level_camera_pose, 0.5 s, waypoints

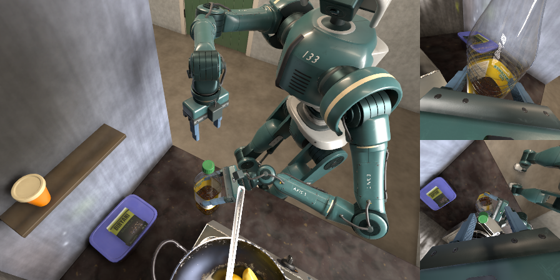R -1 539 456, 1 100 0, 78 -1 63, 64. L -4 779 389, -94 34 -10, -10 0 99, 81. Camera 896, 1 79 61, 100 -2 0
R500635364501600500578499563064 L499695347406534490490500599081

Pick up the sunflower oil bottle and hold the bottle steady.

R499635364501600500578499563064 L499692347407535490490500599073
